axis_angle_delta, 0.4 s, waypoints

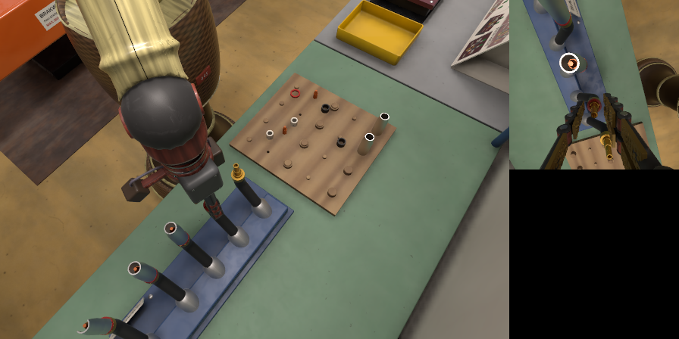R 509 -318 157, 0 0 -100, -95 33 0, 36. Camera 719 -423 711, -29 33 -90, 82 58 -5

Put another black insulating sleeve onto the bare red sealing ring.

position: 0.1 0.1 1.8; rotation: 0.13 0.16 0.98 0.3
